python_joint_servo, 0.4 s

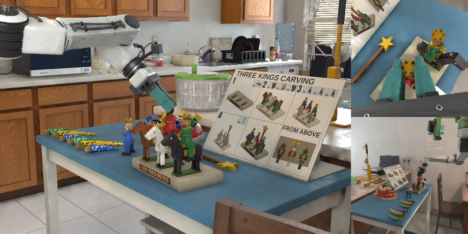R joints 20 69 -91 102 -152 74 67, 852 294 198, 67 22 -71, 32 -95 1, 20. Torso joints 589. Base. Camera 1445 -720 403, -48 85 -20, 87 49 0
arm.servo_j([0.355, 1.204, -1.594, 1.781, -2.645, 1.287, 1.176])
arm.gripper.move(0.020)
torso.move(0.589)
base.move(0.000, 0.000, 0.000)

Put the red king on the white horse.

arm.servo_j([0.356, 1.190, -1.606, 1.772, -2.662, 1.275, 1.179])
arm.gripper.move(0.000)
